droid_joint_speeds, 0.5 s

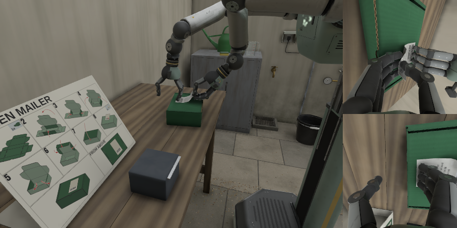R joints 96 -7 -128 48 -59 23 -31, 681 -8 97, 12 1 -99, -99 -6 -12, 81, tips 0 -50 145, 23 49 146, 0 49 146, -23 49 146. L joints 100 -10 -127 103 -74 -38 33, 544 -17 101, 71 8 -70, 70 4 71, 0, tips 0 9 144, 23 -4 146, 0 -6 147, -23 -2 146. Torso joints 824. Base. Camera 441 959 460, 21 -88 -43, -97 -22 -1

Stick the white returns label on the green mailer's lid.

[0.00, 0.00, 0.00, 0.00, 0.00, 0.00, 0.00, 0.33, 0.000, 0.000, 0.000, 0.000, 0.004, 0.001, 0.000, 0.000, 0.000, 0.000, 0.003, -0.001, 0.02, 0.01, 0.02, 0.00, 0.00, 0.02, -0.02, 0.95, 0.000, 0.012, 0.000, 0.000, -0.009, 0.001, 0.000, -0.012, 0.000, 0.000, -0.010, 0.000, 0.000, 0.000, 0.000, 0.000]
